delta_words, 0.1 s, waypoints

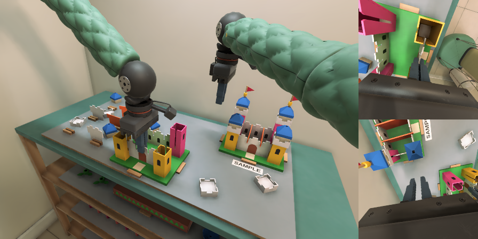R 149 246 566, 0 100 0, -44 0 -90, 14. L -92 355 431, 0 100 1, -45 0 -89, 2. Base. Camera 441, 2 51 86, 100 -5 0

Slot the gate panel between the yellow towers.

R away 1 tipaway 0 L right 2 down 10 tipaway 0 close 2 B500500500
